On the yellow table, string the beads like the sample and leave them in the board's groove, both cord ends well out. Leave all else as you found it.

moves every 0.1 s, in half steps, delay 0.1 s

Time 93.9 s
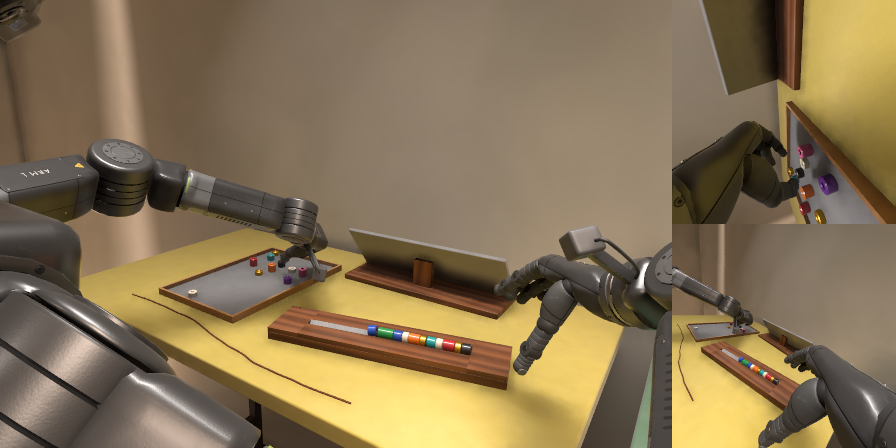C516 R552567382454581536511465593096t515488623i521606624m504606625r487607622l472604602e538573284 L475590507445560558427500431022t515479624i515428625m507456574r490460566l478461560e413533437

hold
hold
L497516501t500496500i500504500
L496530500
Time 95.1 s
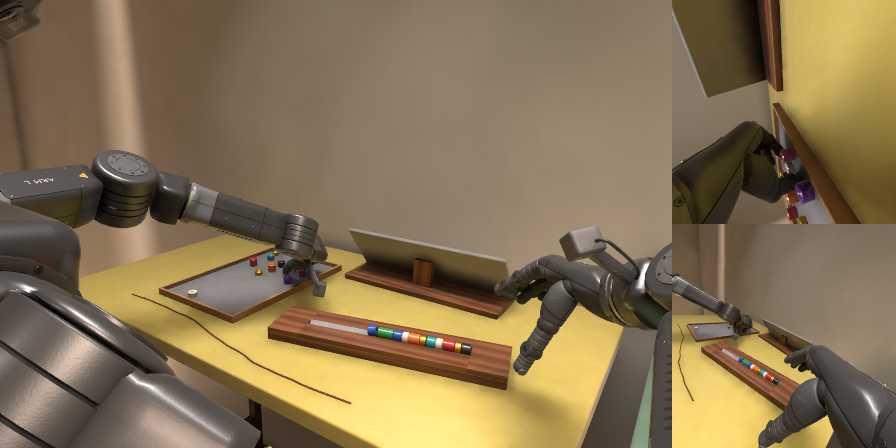C516 R552567382454581536511465593096t515488623i521606624m504606625r487607622l472604602e538573284 L475596507445560559427500432010t515471624i515436626m507456574r490460566l478461560e414537436

L497482501498500499500t500497501i501506500e500486500
L497464498t500497501i501507500e496474502
L502438489497500493500t500498499i500504498e488460504
L505430477493496489500i500503498m500501498r500500499l501500498e486456503
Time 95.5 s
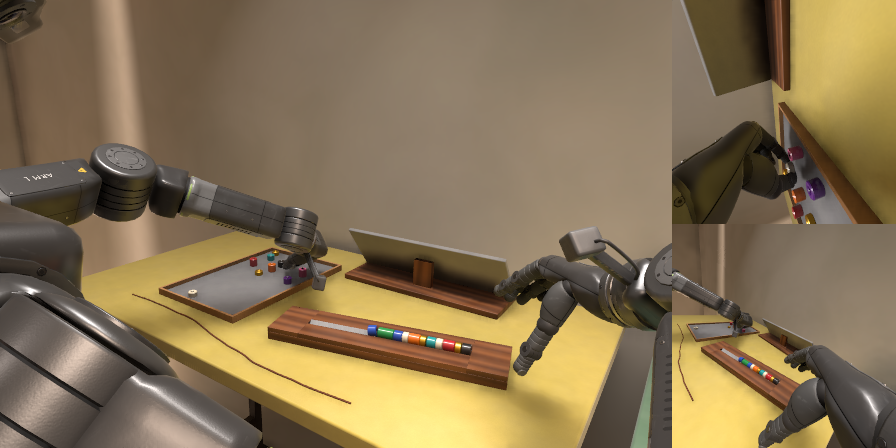C516 R552567382454581536511466593096t515488623i521606624m504606625r487607622l472604602e538573284 L475592507446561558427500432007t515470625i516441627m507456574r490460566l478461560e414534437

L513440456483494478500r500499498
L523466434475490468500m500500497
L531482418470488458500
L535490406465486450500
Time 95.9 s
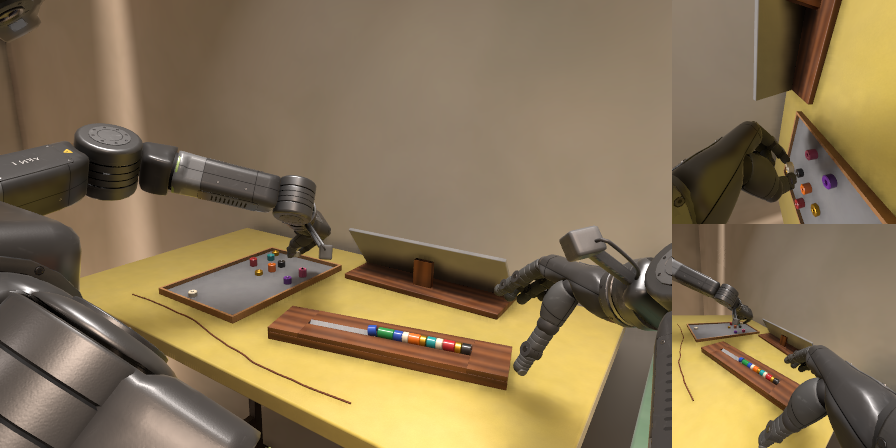C516 R552567382454581536511465593096t515488623i521606624m504606625r487607622l472604602e538573284 L479583497455575548431504428007t515470624i516441625m507456571r491459564l479461558e410527438

L536490402462486448500r499500499l500499499e469494511
L535492399462486448500e472500511
L534494401464486449500e472508511
L534496401462486448500e469516511
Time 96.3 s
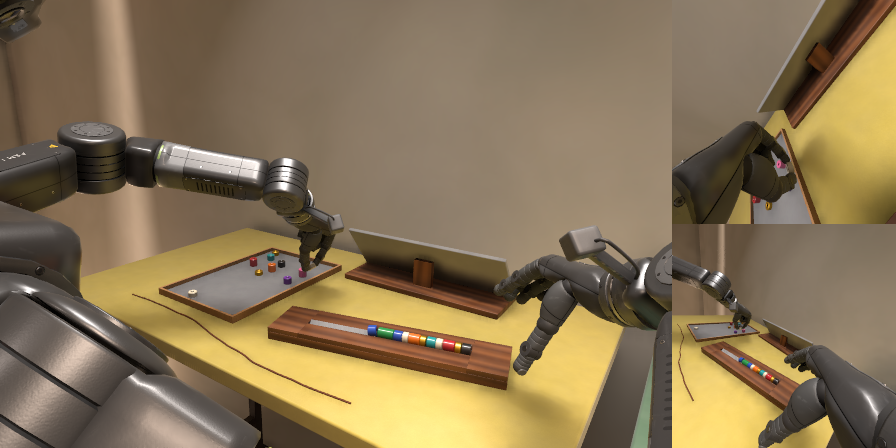C516 R552567382454581536511465593096t515488623i521606624m504606625r487607622l472604602e538573284 L488583476482596523440508421007t515470624i516441625m507456571r490459563l479460557e403525440

L534498401461486449500
L534498401461486449500
L532502400464486449500
L535506399464486449500
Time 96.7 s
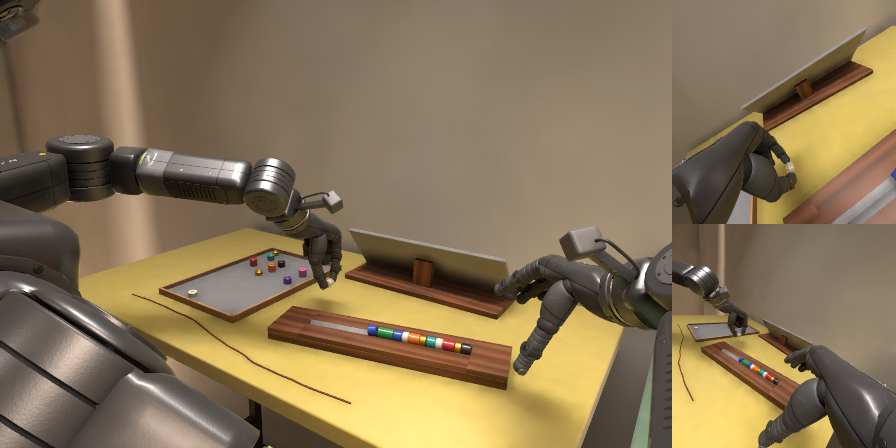C516 R552567382454581536511465593096t515488623i521606624m504606625r487607622l472604602e538573284 L497583456516599498451506413007t515470624i516441625m507456571r490459563l479460557e398529443

L535516404464486452500e491554504
L536526409467488455500e498560499
L530534427473490464500e503560495
L523532448481494474500
